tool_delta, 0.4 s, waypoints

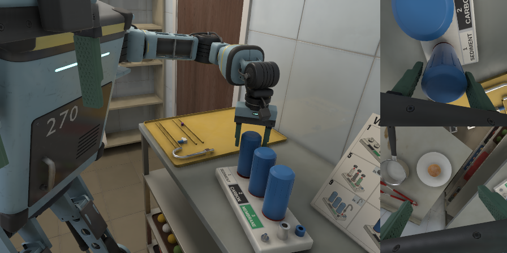R -120 105 222, 0 100 0, 30 0 96, 110. L 194 397 700, 0 100 0, -97 0 23, 67. Base. Camera 536, 2 44 90, 100 -4 0

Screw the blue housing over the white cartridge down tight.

R500500499500500500500 L500501499500500402500 B500500500
